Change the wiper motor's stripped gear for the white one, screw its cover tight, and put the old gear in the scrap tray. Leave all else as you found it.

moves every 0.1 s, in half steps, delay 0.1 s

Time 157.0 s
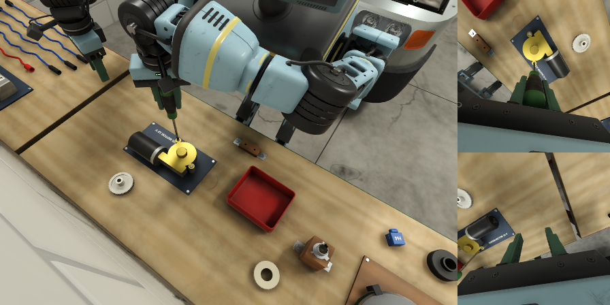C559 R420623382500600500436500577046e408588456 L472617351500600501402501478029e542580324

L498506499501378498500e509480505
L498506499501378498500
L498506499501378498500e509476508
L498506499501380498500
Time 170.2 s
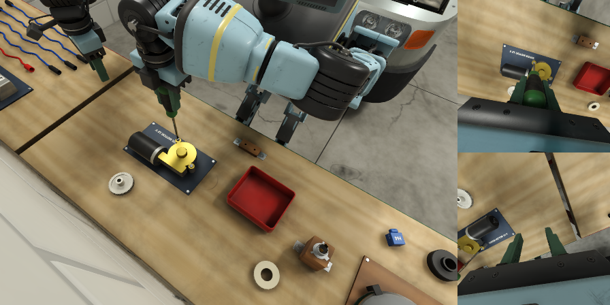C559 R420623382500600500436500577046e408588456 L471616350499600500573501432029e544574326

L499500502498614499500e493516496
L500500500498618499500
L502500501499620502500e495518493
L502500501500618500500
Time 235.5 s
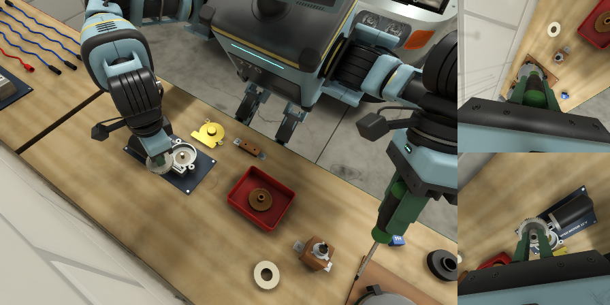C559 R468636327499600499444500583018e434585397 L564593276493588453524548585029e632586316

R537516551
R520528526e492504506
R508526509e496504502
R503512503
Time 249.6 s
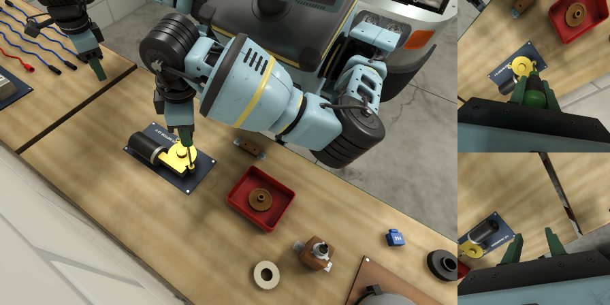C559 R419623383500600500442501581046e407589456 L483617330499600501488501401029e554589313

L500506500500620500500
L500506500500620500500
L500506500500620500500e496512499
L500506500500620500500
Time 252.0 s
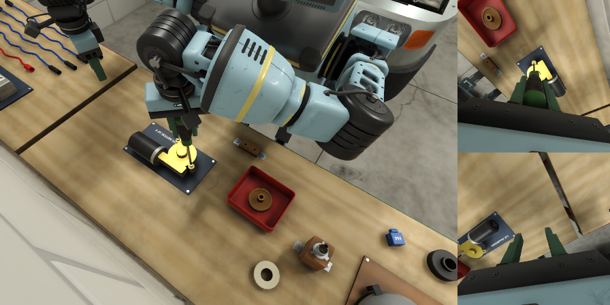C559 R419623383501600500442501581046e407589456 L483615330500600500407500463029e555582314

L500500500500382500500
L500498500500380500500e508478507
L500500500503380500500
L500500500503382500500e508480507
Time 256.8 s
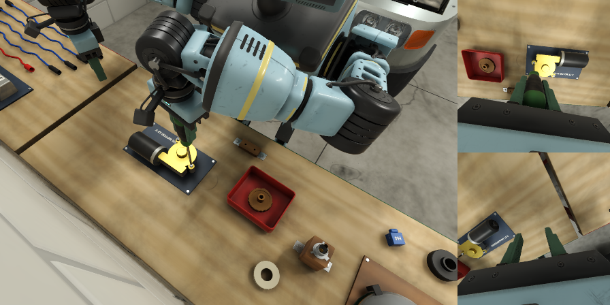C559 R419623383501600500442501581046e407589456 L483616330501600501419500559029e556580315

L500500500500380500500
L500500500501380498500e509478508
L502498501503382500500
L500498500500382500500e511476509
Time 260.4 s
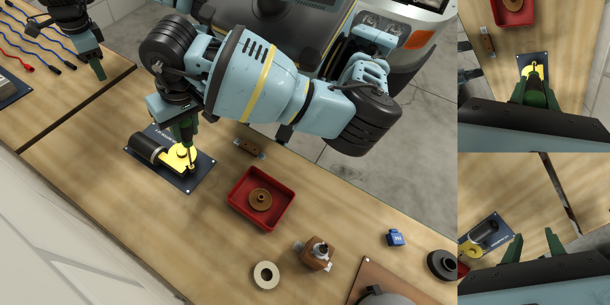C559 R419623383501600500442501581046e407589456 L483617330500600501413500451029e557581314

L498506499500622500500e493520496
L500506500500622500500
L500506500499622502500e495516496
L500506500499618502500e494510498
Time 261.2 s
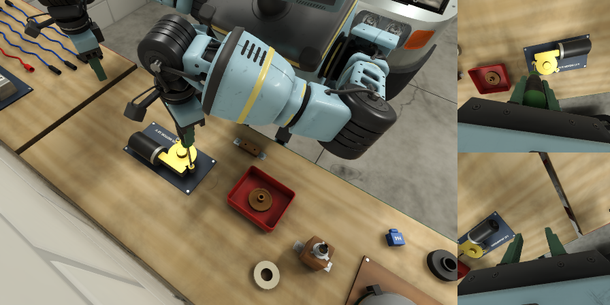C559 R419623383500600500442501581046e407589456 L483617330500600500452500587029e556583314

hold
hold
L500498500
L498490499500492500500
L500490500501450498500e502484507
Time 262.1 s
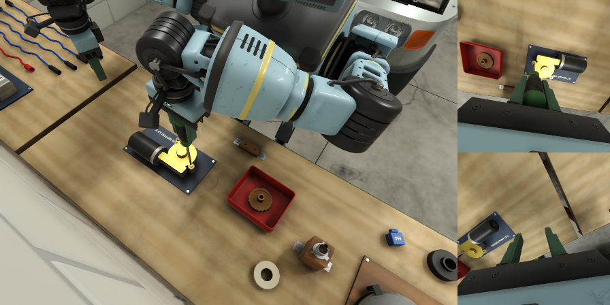C559 R419623383500600500442501581046e407589456 L482616330500600501413500549029e557579315

L502498501501382498500e509478508
L500498500501382498500
L499500502501380498500e506476511
L499500502500380500500
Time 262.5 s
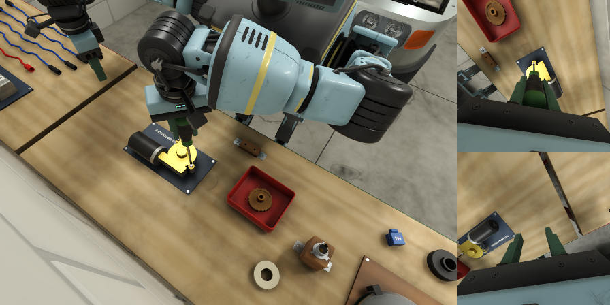C559 R419623383501600500442501581046e407589456 L483616330500600501407500463029e558574317

L502498501500382500500e509470514
L502500501503382500500
L499500502503382500500e504472517
L500500500501382498500
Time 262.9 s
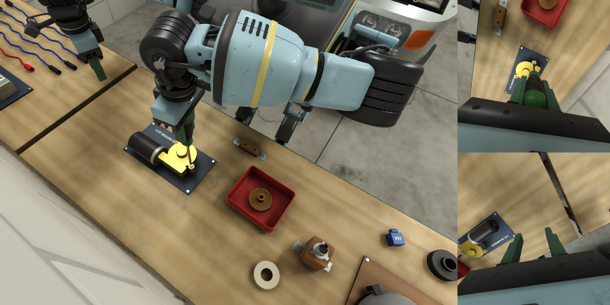C559 R419623383501600500442501581046e407589456 L483616330499600501471501404029e560569319

L500498500501380498500e504470520
L500500500500380500500
L499498502500382500500e502470525
L499500502501382498500
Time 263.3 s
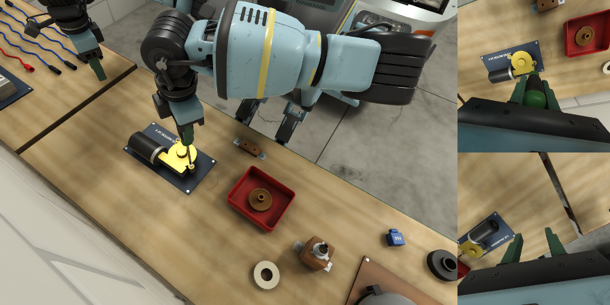C559 R419623383501600500442501581046e407589456 L483616330499600500565501424029e561561325

L499498502501382498500e498470530
L500498500502382501500
L500498500500384500500
L500500500501398498500e496494507
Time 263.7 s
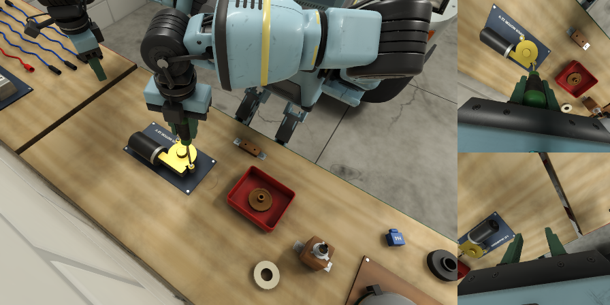C559 R419623383501600500442501581046e407589456 L482616330499600499600501492029e561556329

L498502499501420498500e499514486
L500508497500454500500e501522477
L501514498500492500500e503526476
L502510501500548500500e500546460
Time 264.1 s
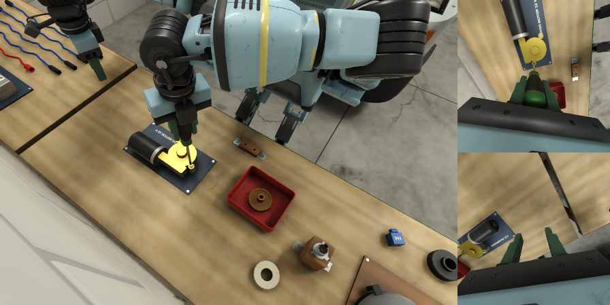C559 R419623382501600500442500581046e407589456 L483617330500600499587500549029e560559327

L500504500499594502500
L498504499502616501500
L498504499502620501500e500532476
L500504500499620502500
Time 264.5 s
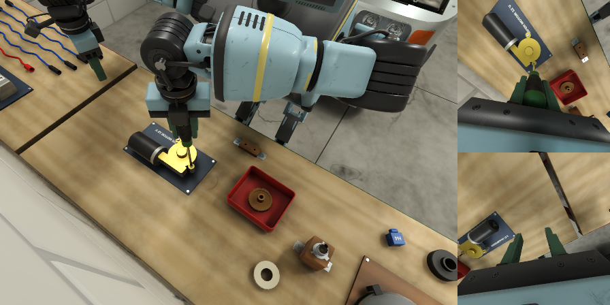C559 R419623383500600500442501581046e407589456 L483617330500600499599500483029e560568320

L500504500499622502500
L498506499502622501500e499528483
L500506497502620501500
L500506500499620502500
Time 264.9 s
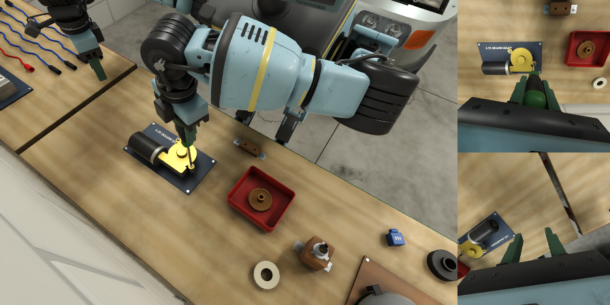C559 R419623383501600500442501581046e407589456 L483617330499600500558500418029e559572318

L500506500499622502500e496526489
L498506499500622500500
L498506499500622500500e494524492
L500506500499622502500
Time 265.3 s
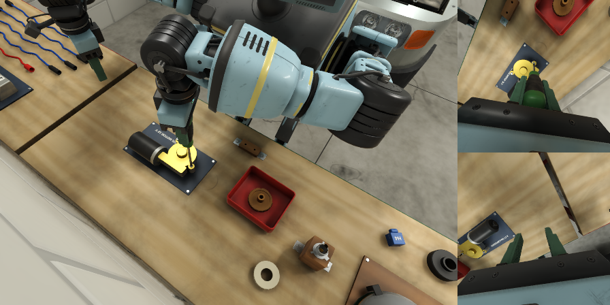C559 R419623383501600500442500581046e407589456 L483617330499600501473501404029e558577315

L500506500499620502500
L498506499500620500500e491520495
L498506499500622500500
L500506500499622502500e493516496
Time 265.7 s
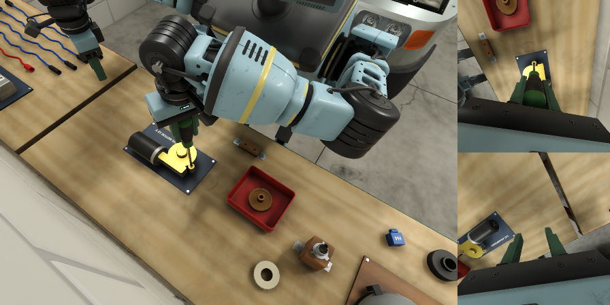C559 R419623383500600500442501581046e407589456 L483617330500600501408500461029e556582314

L500506500499622502500
L498506499500622500500
L498506499500618500500e493510499
L500506500499604502500e509482502
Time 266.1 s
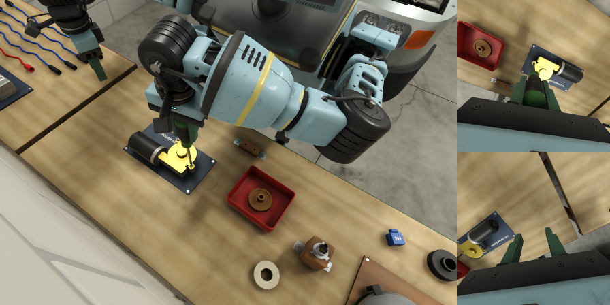C559 R419623383500600500442501581046e407589456 L483617330500600501412500547029e554586313

L500506500499584502500e510468506
L500506500500548500500
L498506499500518500500
hold
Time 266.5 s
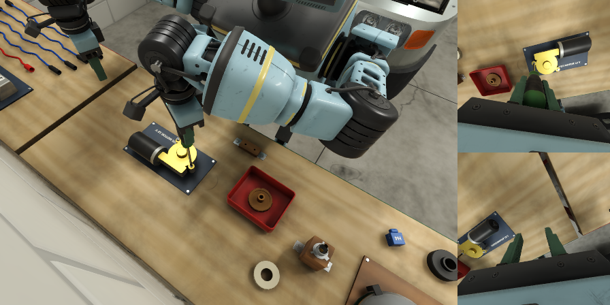C559 R419623383500600500442501581046e407589456 L483617330500600500453500588029e556582314

hold
L500498500
L502492501499492502500
L502490501499450502500
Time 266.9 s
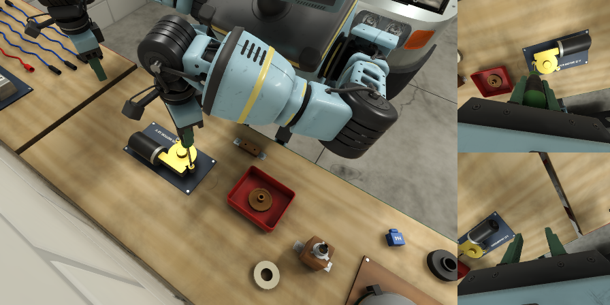C559 R419623383501600500442501581046e407589456 L483617330500600500454500589029e556582314

L499494502500406500500e505480507
L499498502501386498500
L499500502501382498500e505476510
L500500500500382500500
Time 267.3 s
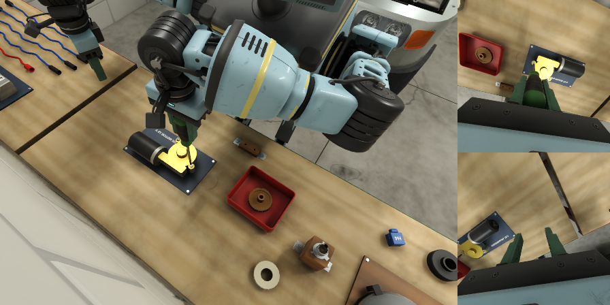C559 R419623383501600500442501581046e407589456 L483616330500600500408500539029e557579315

L500498500500382500500e508476509
L500498500501382498500
L500498500501380498500e505476512
L499500502500380500500
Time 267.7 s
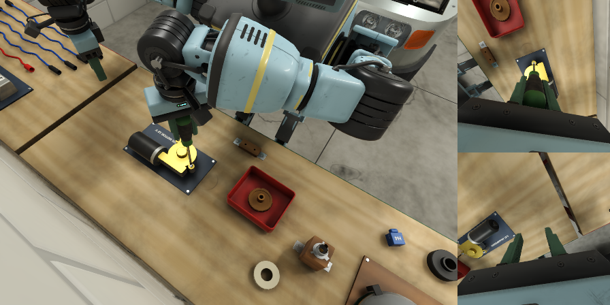C559 R419623383501600500442501581046e407589456 L483616330501600500412501453029e558574317

L500500500500382500500e507474514
L500500500503382500500
L500498500503380500500e505474515
L500500500501380498500
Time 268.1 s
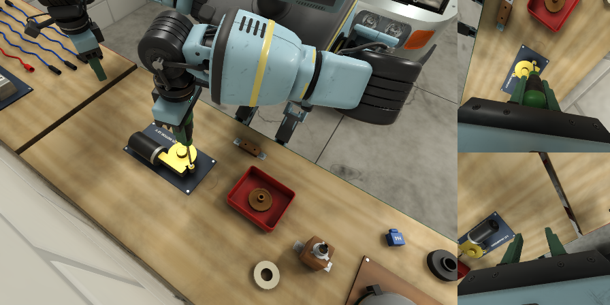C559 R419623383501600500442501581046e407589456 L483616330500600501481501402029e559569320

L500500500500382500500e504470520
L500500500500382500500
L500498500501382498500e501470523
L500500500503382500500
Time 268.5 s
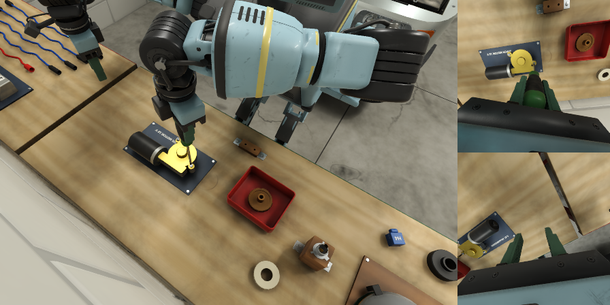C559 R419623383501600500442501581046e407589456 L483616330500600501565501424029e560563324

L500498500502382501500e503470527
L500500500501382498500
L500498500501384498500
L500498500500398500500e500492506
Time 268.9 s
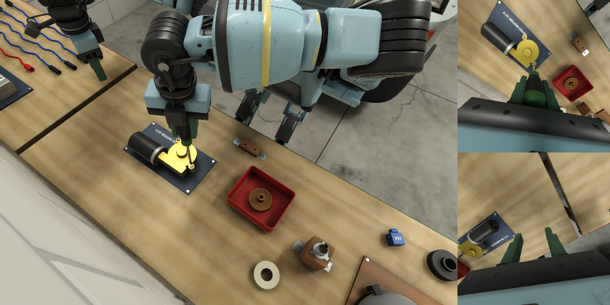C559 R419623383501600500442500581046e407589456 L483616330500600501600500502029e560557329

L500500500500420500500e502512486
L500508500500454500500e501520477
L501514498500492500500e498526475
L500512500500548500500e497546460
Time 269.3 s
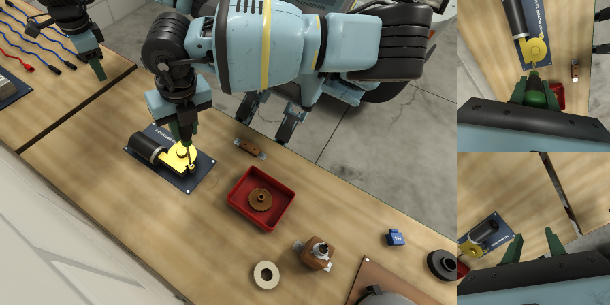C559 R419623382501600500442501581046e407589456 L483617330499600500587501549029e560558328

L499506502502594501500
L500506500502614501500
L500506500502620501500
L500506500500622500500e495530482
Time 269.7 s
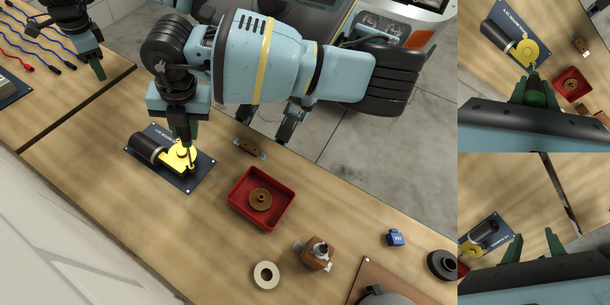C559 R419623383501600500442501581046e407589456 L483617330500600500599500483029e560566321

L500506500500622500500
L500506500500620500500e496526486
L500506500500620500500
L500506500500622500500e492528488
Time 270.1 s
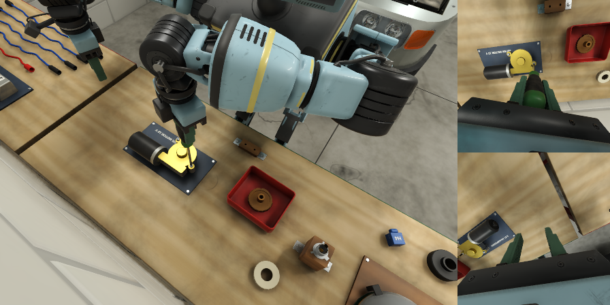C559 R419623383501600500442501581046e407589456 L483617330500600500549500413029e559572318

L500506500500622500500
L500506500500622500500e495524490
L500506500500622500500
L500506500500620500500e495520493
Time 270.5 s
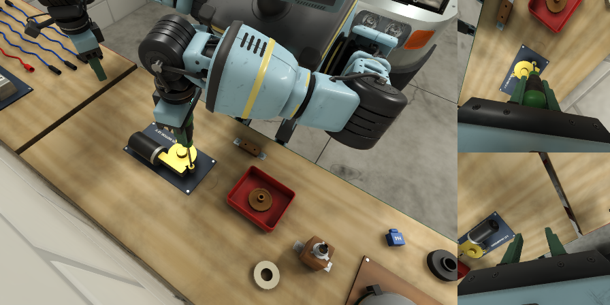C559 R419623383501600500442501581046e407589456 L483617330500600500462500408029e557578315

L500506500500620500500
L500506500499622502500e495520493
L500506500499622502500
L500506500499622502500e495520493
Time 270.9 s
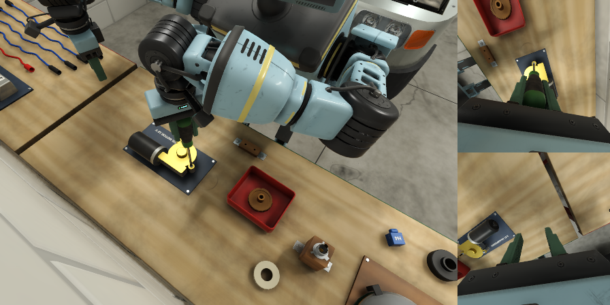C559 R419623383500600500442501581046e407589456 L483617330500600500404500472029e556582314

L498506499500622500500
L498506499500620500500e495516496
L500506500499618502500
L500506500499604502500e510486501
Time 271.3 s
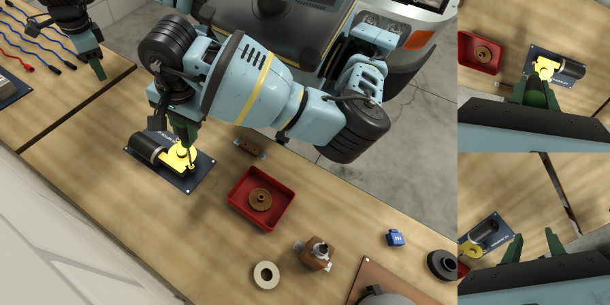C559 R419623383500600500442501581046e407589456 L483617330500600500418500557029e555585313

L498506499500582500500e514472505
L498506499500548500500
L498506499500518500500
hold
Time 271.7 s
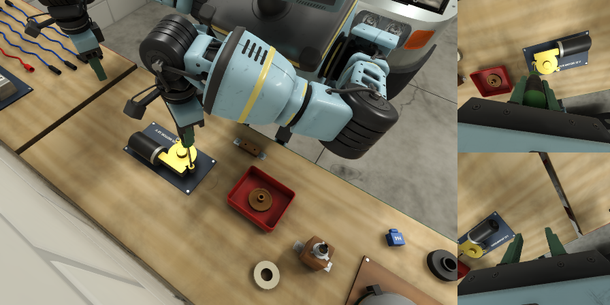C559 R419623383500600500442501581046e407589456 L483617330500600500454500589029e556582314

hold
L500498500
L500492500500492500500
L500490500500450500500e505480507
L499494502500406500500e506476508
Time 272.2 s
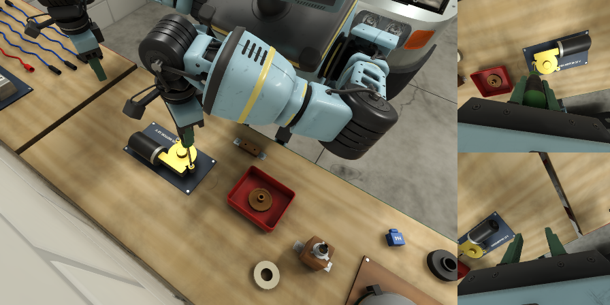C559 R419623383501600500442501581046e407589456 L483617330500600500452500588029e556582314

L499496502500386500500
L500500500501382498500e506480508
L500500500501382498500
L500498500500382500500e508476509
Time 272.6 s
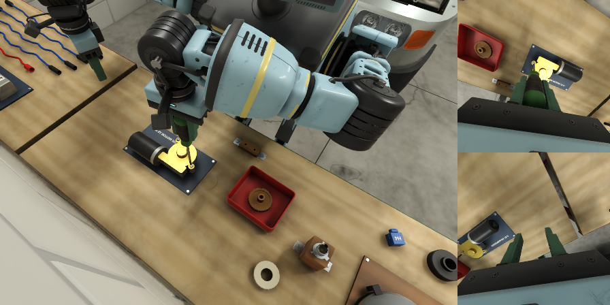C559 R419623383501600500442500581046e407589456 L483616330500600500404500529029e557577316

L499498502500382500500
L502500501501380498500e506476511
L500502500503380500500
L500498500500382500500e507474514
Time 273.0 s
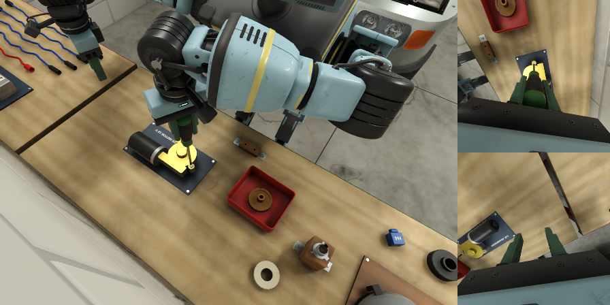C559 R419623383501600500442501581046e407589456 L483616330500600500417500443029e558573318

L500498500501382498500
L499498502501380498500e504472517
L500500500501380498500
L500500500500382500500e507470519
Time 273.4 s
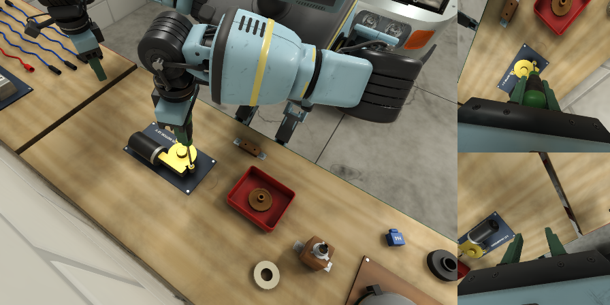C559 R419623383501600500442501581046e407589456 L482616330500600501504501400029e559566322

L500500500500382500500
L500498500500382500500e504470522
L500500500503382500500
L500500500503382500500e502470528
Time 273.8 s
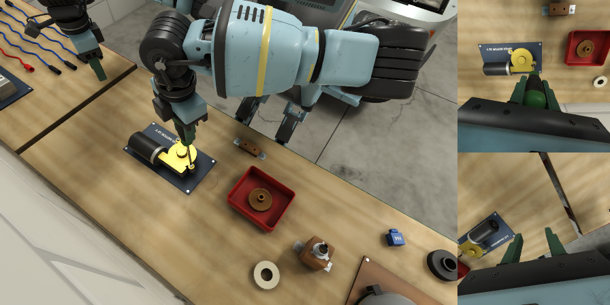C559 R419623383501600500442501581046e407589456 L483616330500600500580500440029e560560326

L500500500501380498500
L499498502500384500500
L500498500500400500500e500492506
L500500500500420500500e500514484
